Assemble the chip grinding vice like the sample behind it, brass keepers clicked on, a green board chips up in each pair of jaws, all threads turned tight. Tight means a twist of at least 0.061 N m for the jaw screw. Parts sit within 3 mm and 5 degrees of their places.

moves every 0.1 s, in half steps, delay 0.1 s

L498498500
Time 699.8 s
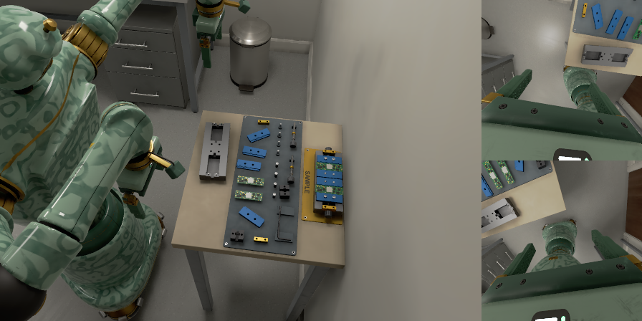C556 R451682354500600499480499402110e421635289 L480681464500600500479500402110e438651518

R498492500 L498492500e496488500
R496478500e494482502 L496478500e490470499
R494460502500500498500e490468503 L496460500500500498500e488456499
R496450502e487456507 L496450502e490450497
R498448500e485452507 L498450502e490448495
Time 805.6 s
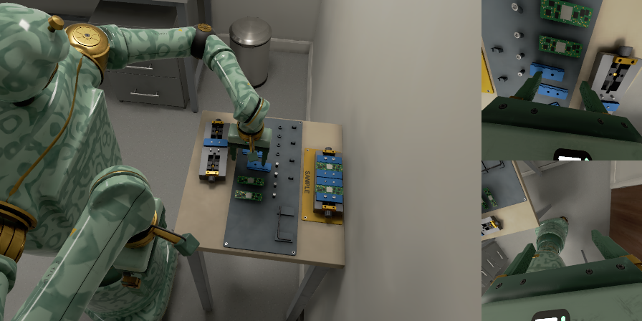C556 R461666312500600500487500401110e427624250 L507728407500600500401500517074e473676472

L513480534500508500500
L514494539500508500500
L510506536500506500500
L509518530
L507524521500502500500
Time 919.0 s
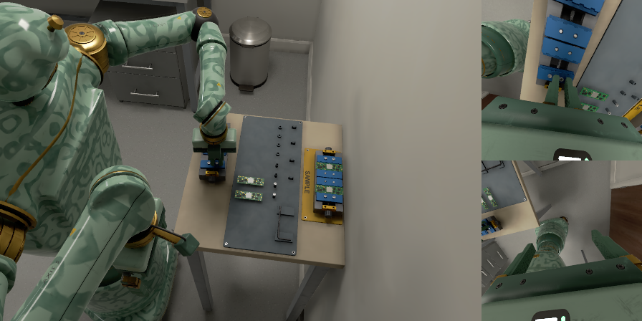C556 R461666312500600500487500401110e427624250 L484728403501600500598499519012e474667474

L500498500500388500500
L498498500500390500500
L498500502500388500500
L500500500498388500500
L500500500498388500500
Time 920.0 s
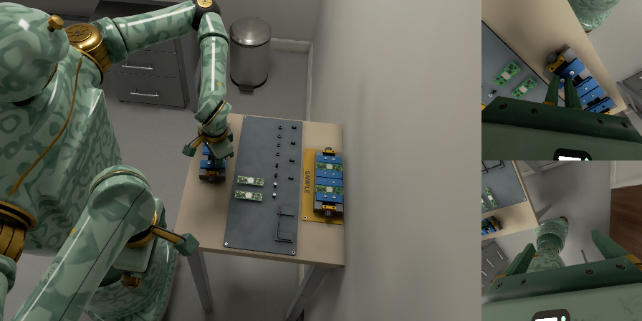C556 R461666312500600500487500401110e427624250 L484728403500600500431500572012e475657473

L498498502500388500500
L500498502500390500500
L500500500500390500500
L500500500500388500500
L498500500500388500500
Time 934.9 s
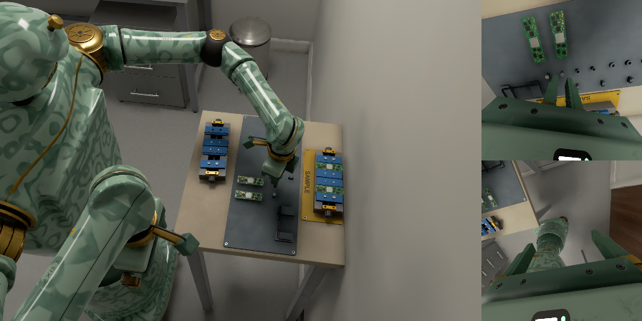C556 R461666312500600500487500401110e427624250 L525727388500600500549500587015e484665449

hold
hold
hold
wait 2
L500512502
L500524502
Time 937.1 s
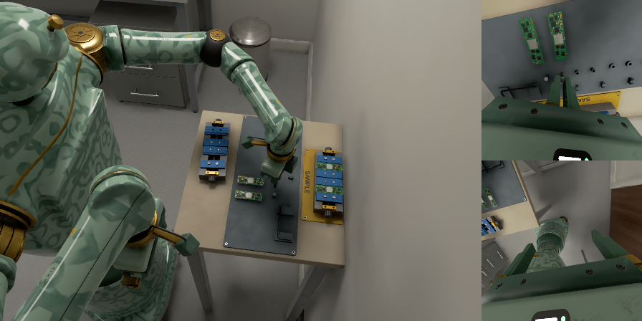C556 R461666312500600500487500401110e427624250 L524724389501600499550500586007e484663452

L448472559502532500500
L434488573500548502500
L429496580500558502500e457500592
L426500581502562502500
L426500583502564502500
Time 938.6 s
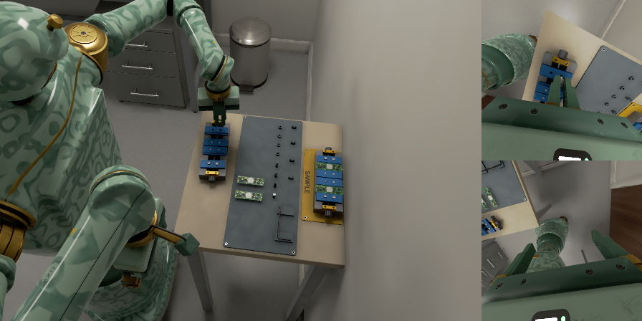C556 R461666312500600500487500401110e427624250 L485723434500600500600500505007e451664498

hold
hold
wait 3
L498500498
L499504496
L499506496
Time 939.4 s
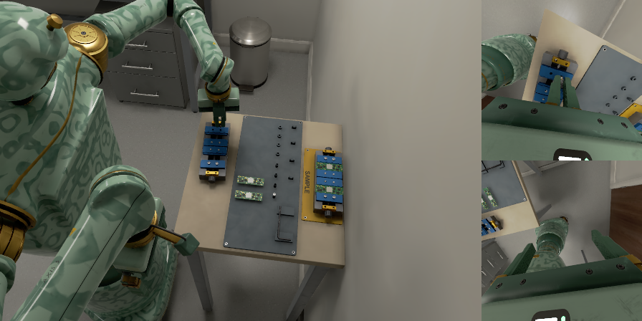C556 R461666312500600500487500401110e427624250 L485725434500600500600500505007e451664498

L498508498498498500500
L498508500
L500506500500500500500
L500504500
L500506500
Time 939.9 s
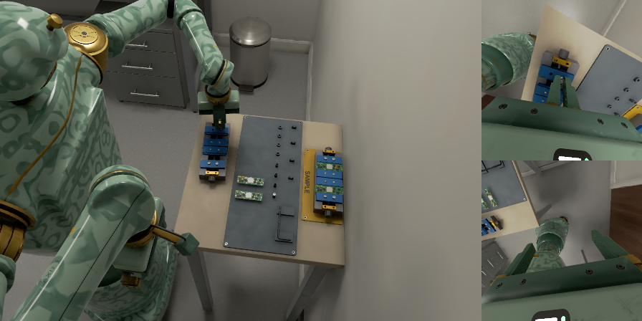C556 R461666312500600500487500401110e427624250 L485727433500600499600500506007e451665498

L500506502
L498504502
L498504502
hold
L500502500
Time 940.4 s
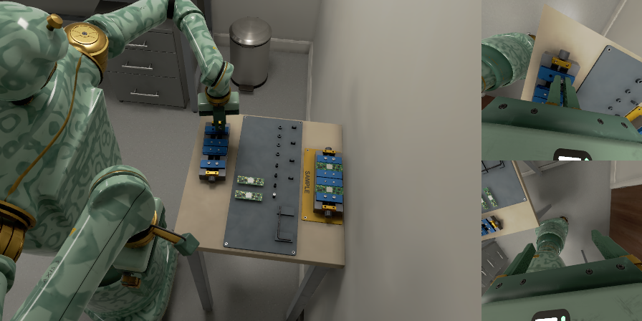C556 R461666312500600500487500401110e427624250 L485728434500600499600500506007e451666498

L500502500
hold
L500500500
hold
L498498500
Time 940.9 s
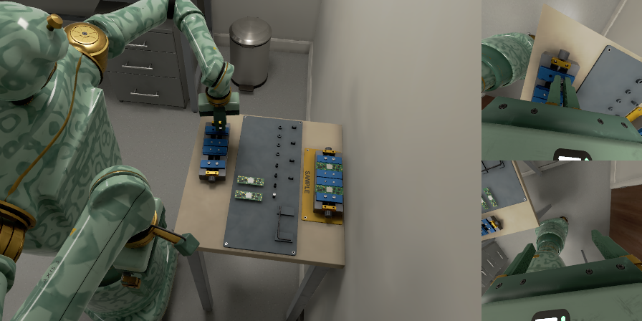C556 R461666312500600500487500401110e427624250 L485728434500600499600500506007e451666498

hold
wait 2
L498500500500500500510
L498500500500500500505
hold
L500498500
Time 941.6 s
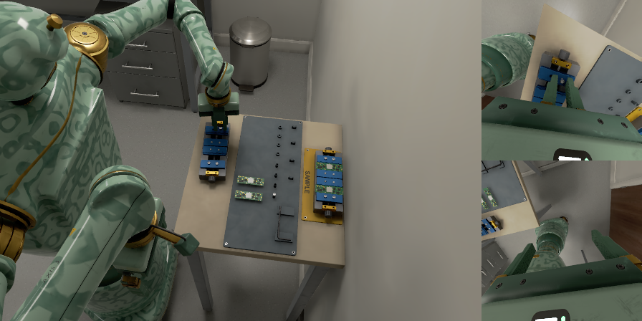C556 R461666312500600500487500401110e427624250 L485728434500600499600500506012e451666498

hold
L500496500
L500490500
L503482496
L508478489500500500503
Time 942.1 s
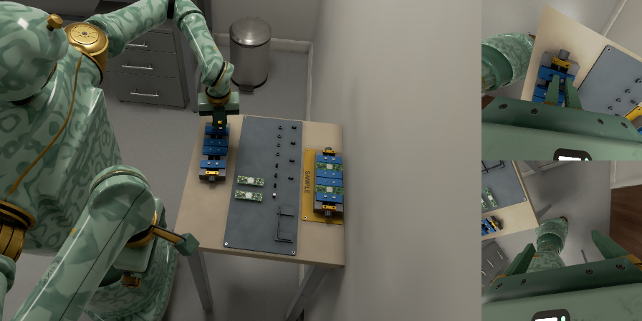C556 R461666312500600500487500401110e427624250 L486727434500600499600500506012e451665498

L518480475500490500500
L529484460500474500500
L541490444500456500500
L549498433500438500500
L552500429498426500500
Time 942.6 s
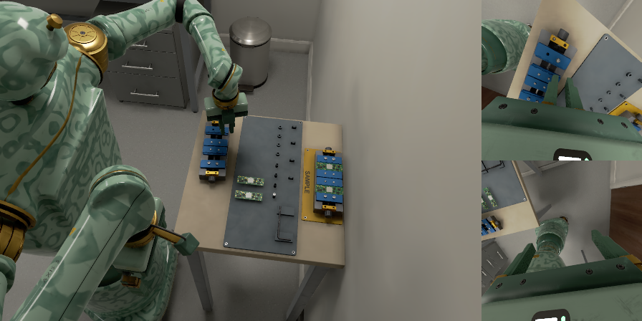C556 R461666312500600499487499401110e427624250 L493723423500600500595500530015e464665487

L552498429498418500500
L547500433500418500500
L547500433500416498500
L549500433498416498500
L549498431498416498500e538480427
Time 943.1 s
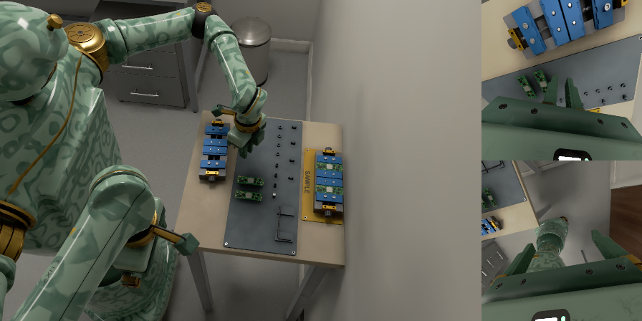C556 R461666312500600499487499401110e427624250 L507723404500600500547500589015e477663468

L552498429500420498500
L552500429500424498500
L545504436498440500500
L539506445498458500500
L528512462500476498500
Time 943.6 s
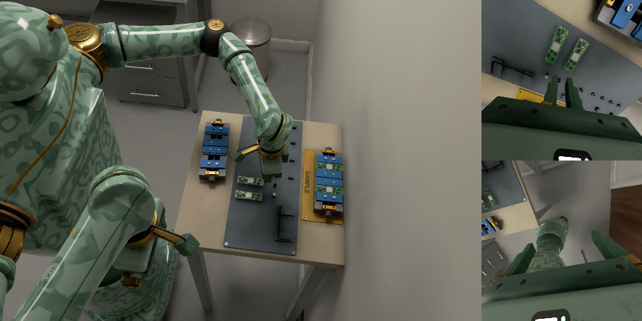C556 R461666312500600499487500401110e427624250 L520723385500600500481500598015e485660447

L518518475
L510518487
L503512496
L500508502
L500506502
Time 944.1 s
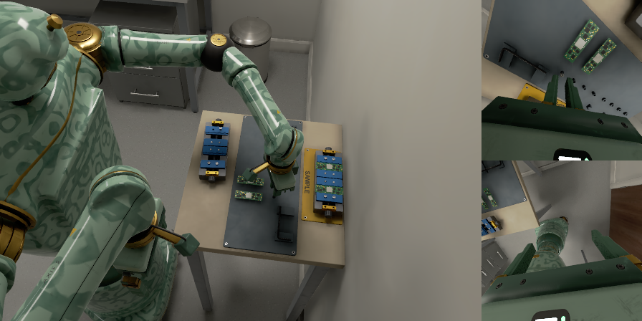C556 R461666312500600500487500401110e427624250 L524727380500600500474500597015e485663441

hold
hold
hold
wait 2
L498512500
L498522500
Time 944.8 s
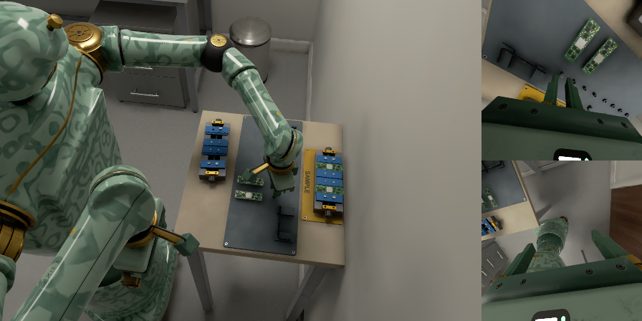C556 R461666312500600500487500401110e427624250 L524729380501600500475500597015e485663441

L498524502
L498520502
hold
L498504500500500500485
hold
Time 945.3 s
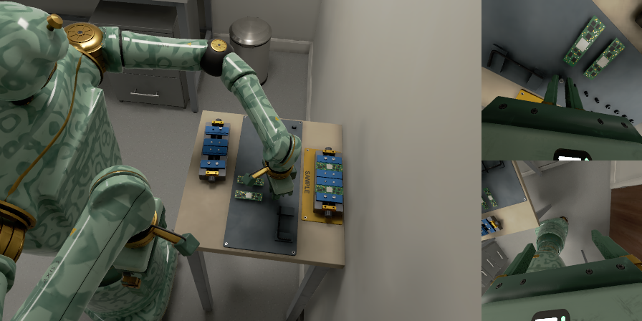C556 R461666312500600500487500401110e427624250 L524733381501600500474500597007e485666441

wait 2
L500498500
L500482500
L500462500
L498450502
L493450505500496500500
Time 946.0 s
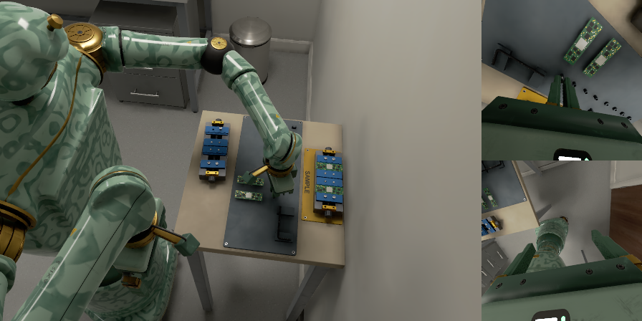C556 R461666312500600500487500401110e427624250 L524728381501600500475500597007e485662442

L490460513500482500500
L482472522500464502500
L473482532500442502500e493466541
L465490541500424500500
L463494545500416500500
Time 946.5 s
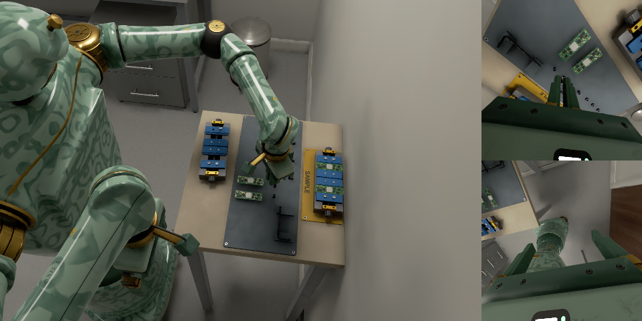C556 R461666312500600500487500401110e427624250 L519720386501600500443501582007e484654452

L463498541500412500500
L466500537500410502500
L468498535500410502500
L470498536500410500500
L470500534500410500500e483468532
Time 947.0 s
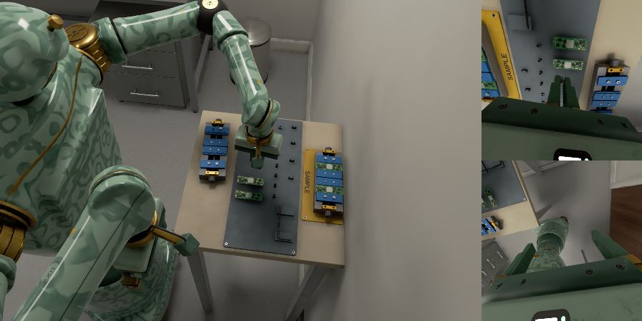C556 R461666312500600500487500401110e427624250 L510719397501600500401501511007e480647463

L473500532500412502500e483470528
L473498532500412502500e484474526
L473498532500410500500e481472527
L473498532500410500500
L471498532500410502500
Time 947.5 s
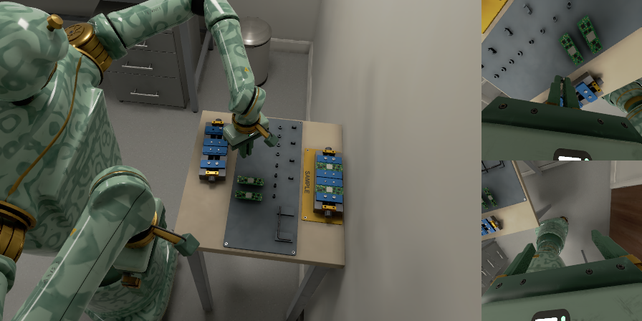C556 R461666312500600500487500401110e427624250 L503719407501600500427501432007e475639470

L471500532500410502500
L473500532500410500500
L473498532500410500500e479498533
L470498534500410502500e473508542
L468500537500410502500e471510544
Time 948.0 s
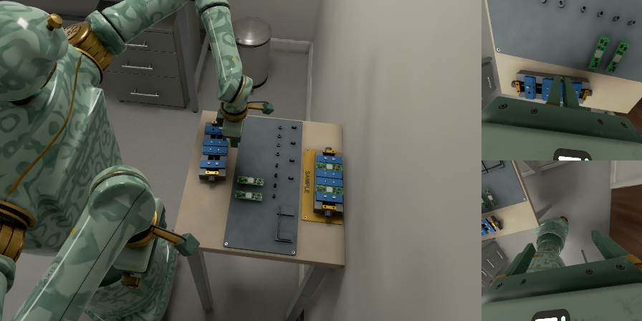C556 R461666312500600500487500401110e427624250 L495719416500600500504500400007e469637479

L468500537500410500500e469510542
L465498539500410500500e465514543
L463498543500412500500
L463500545500420500500
L468504537500438502500
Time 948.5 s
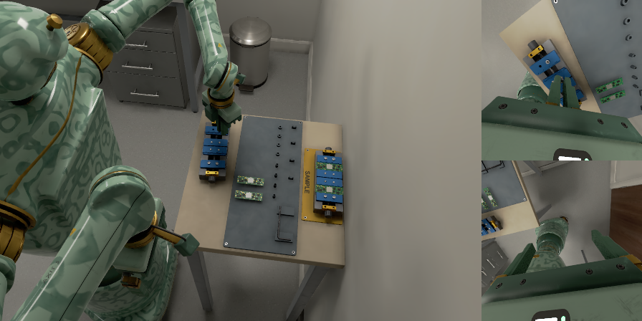C556 R461666312500600500487500401110e427624250 L486719427500600500577499436007e458639491

L473506530500456502500e466522533
L478512525502476500500e476528527
L483518520
L493516509
L498512502
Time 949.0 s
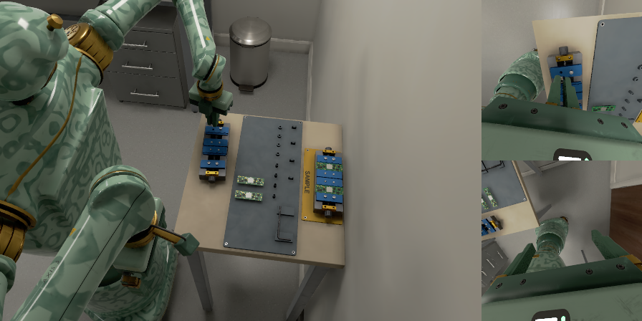C556 R461666312500600500487500401110e427624250 L480723434500600500592500460007e452645497

L500508500
hold
hold
L498500500
hold
L500500500
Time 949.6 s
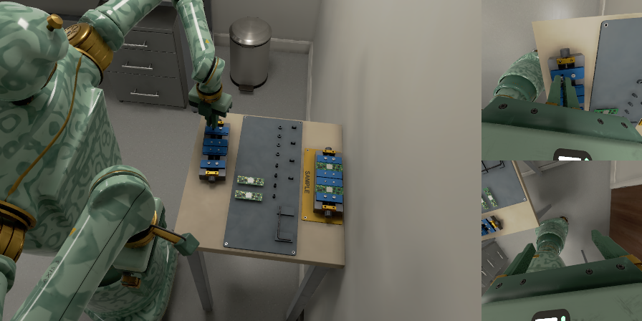C556 R461666312500600500487500401110e427624250 L480724434500600500592500460007e452645497

hold
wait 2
L500502502
L502504502
L502506502498498500500
L500506502
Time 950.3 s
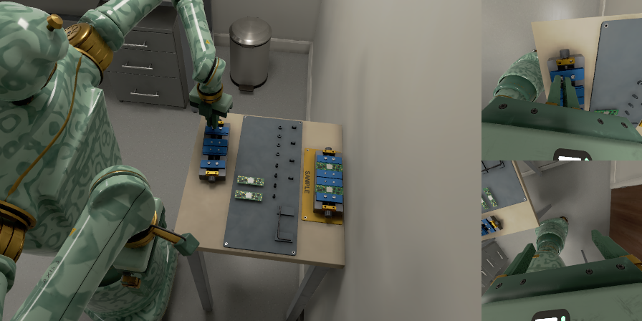C556 R461666312500600500487500401110e427624250 L480725434500600499592500460007e452646497

L500506502500500498500
L500506500
L500500500
hold
hold
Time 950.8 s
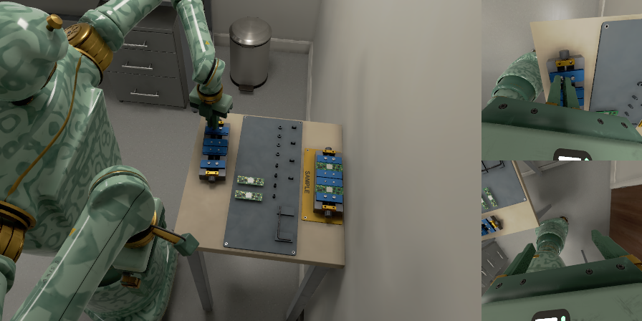C556 R461666312500600500487500401110e427624250 L480726435501600499592499460007e452646497

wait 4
L498498500
L498494500
hold
L498498498
L499502496
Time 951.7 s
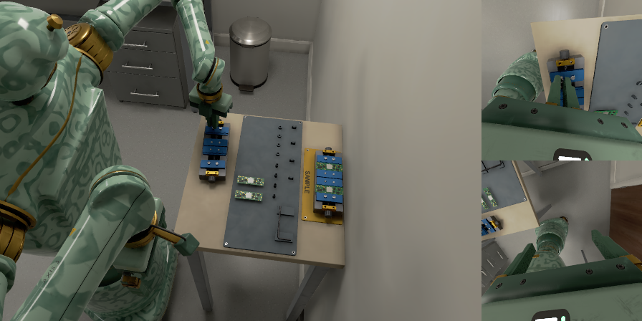C556 R461666312500600500487500401110e427624250 L480725434501600500592499460007e452646497

L498504498
L498504500
L498506502
L498506502
L500504500
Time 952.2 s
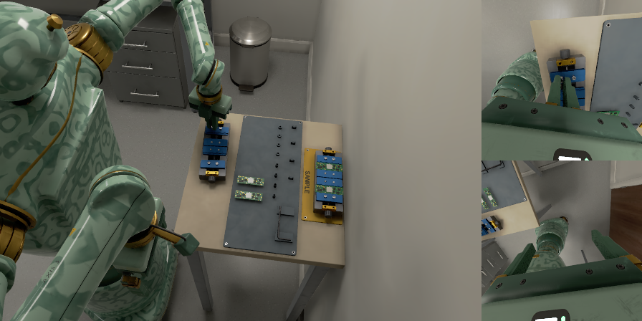C556 R461666312500600500487500401110e427624250 L480727434500600500592499460007e453646497

L500504500e500512500
Le497514504
L498502502
L498502500
L498502500
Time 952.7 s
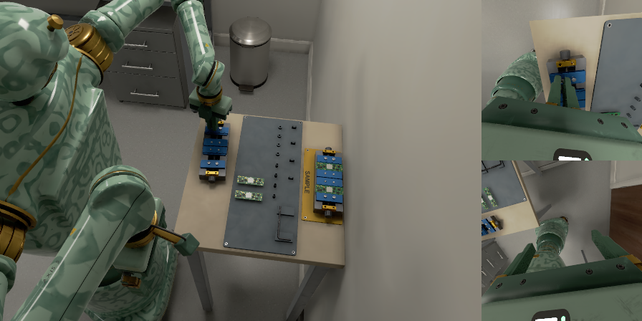C556 R461666312500600500487500401110e427624250 L480728434501600499592499460006e452648497

L498502500
hold
L500500500
hold
hold
hold
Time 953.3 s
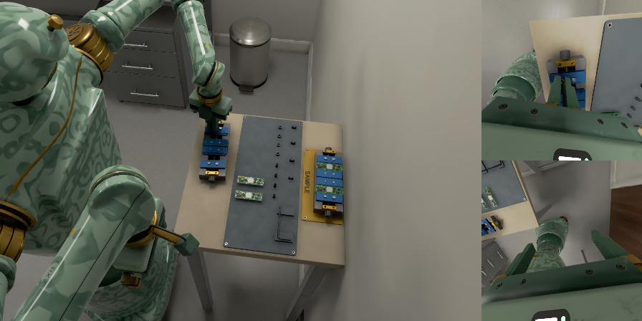C556 R461666312500600500487500401110e427624250 L480728434501600499592499460006e452648497

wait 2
L498500500500542500500
L498500500500586500500
L498500500500606500500
L498500500502612500500
L498500500502616500500
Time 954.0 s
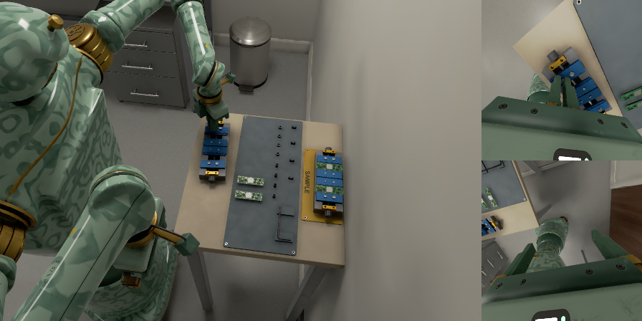C556 R461666312500600500487500401110e427624250 L480728434500600500540500408006e452650498

L498500500502616500500
L498500502500616500500
L498500502500614500500e498502502
L498500500502616500500
L498500500502618500500
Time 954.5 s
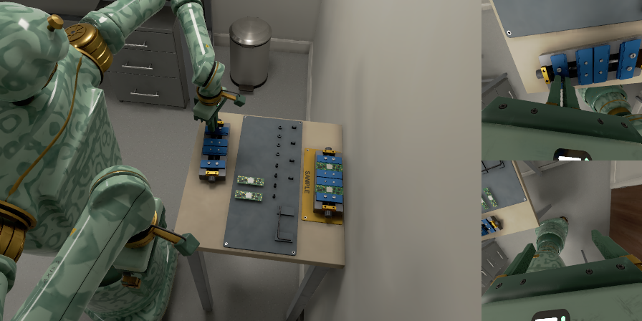C556 R461666312500600500487500401110e427624250 L480728434500600500436500423006e452652498

L498500500500616500500
L498500500500616498500
L498500500500618498500
L500500500502616500500e502500498
L500500500502616500500
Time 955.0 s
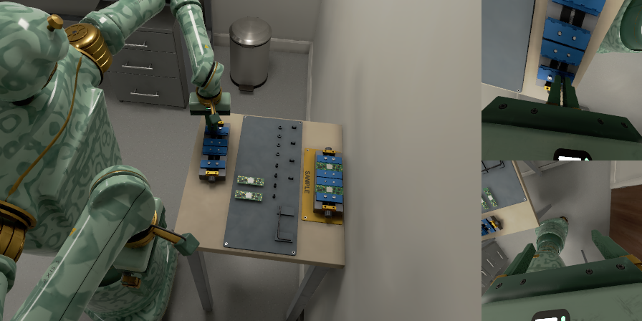C556 R461666312500600500487500401110e427624250 L480728434501600500403501523006e451654498

L498500500500614500500
L498500500500616500500
L498500500500616498500
L498500500500616500500
L498500500500616500500
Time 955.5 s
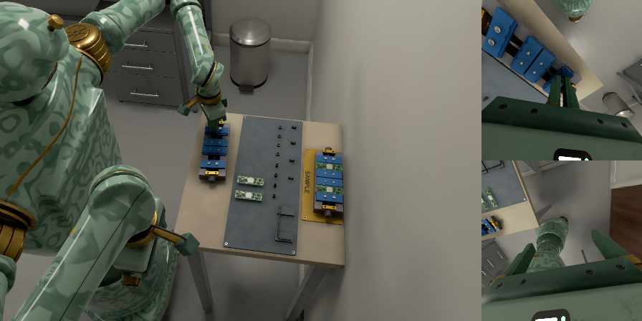C556 R461666312500600500487500401110e427624250 L480728434501600500476501597006e451656499

L498500500500616500500e500500498
L498500500500616500500
L498500500500618500500
L498500500500614500500
L498500500500610500500
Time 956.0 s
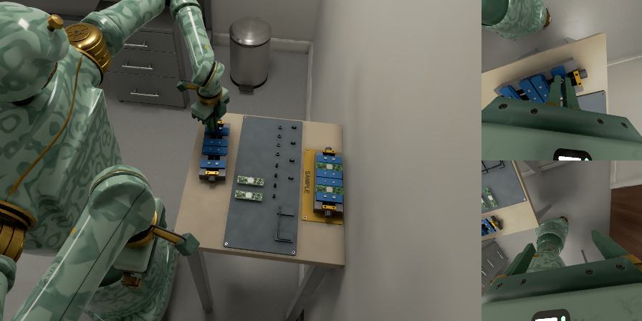C556 R461666312500600500487500401110e427624250 L480728434501600499576500565006e450657499

L498500500500600500500
L498500500500578500500
L498498500500554500510
L498498500500528500506
hold
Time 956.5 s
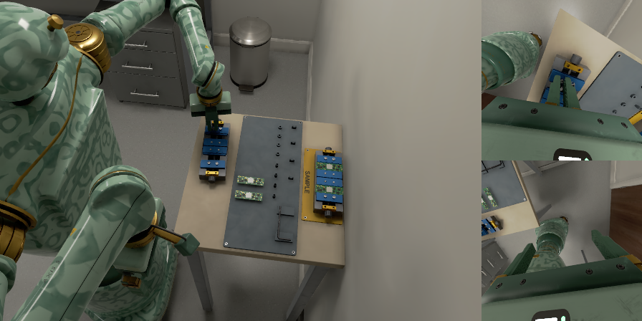C556 R461666312500600500487500401110e427624250 L480728434500600499600500507012e450658499

hold
L500500500500496500500
L500496500500472500500
L500492500500442500500e502490498
L498494500500414500500e502486500
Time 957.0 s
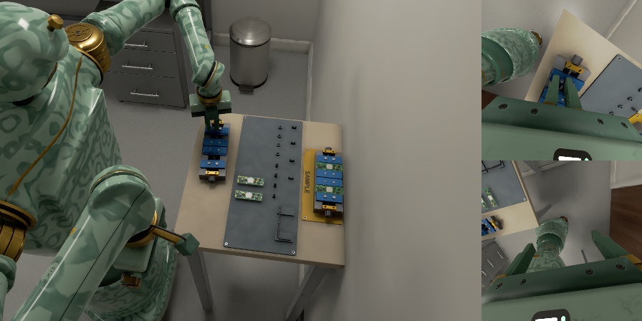C556 R461666312500600500487500401110e427624250 L480727434501600499596500528012e450657499

L498498500498396500500
L500498500498390500500
L500498500500390500500
L500500500500390500500
L500500500500388500500e504488499
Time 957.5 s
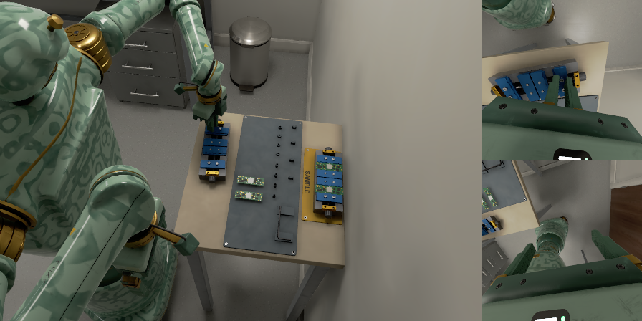C556 R461666312500600500487500401110e427624250 L480727434501600499526500597012e450656499

L500500500498388500500
L500498500498386500500
L498498502500388502500
L498498502500390502500
L500500500500388500500
